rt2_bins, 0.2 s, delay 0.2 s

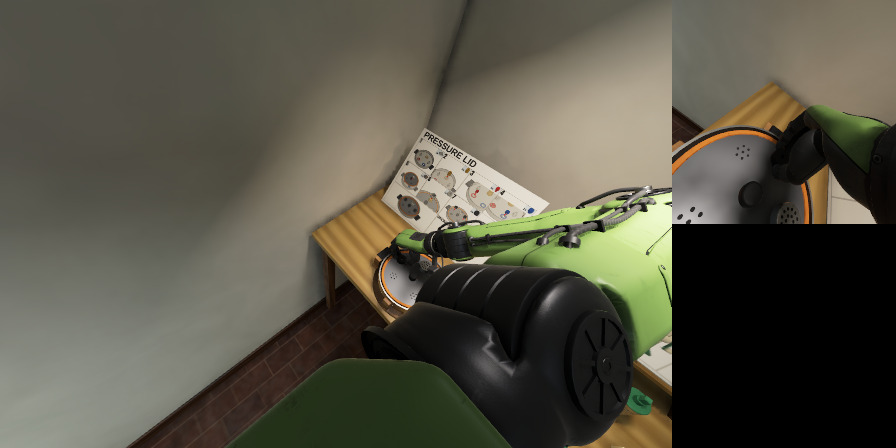R 285 -430 85, -1 0 -100, 99 11 -1, 22, tips 15 27 124, 24 65 126, 6 64 126, -10 40 66. Base. Head -37 54. Camera 108 -44 785, 46 -35 -81, -61 -80 0

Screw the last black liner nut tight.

0 129 128 127 127 129 92 244 128 130 128 128 127 128 128 126 128 128 128 127 128 128 128 128 128
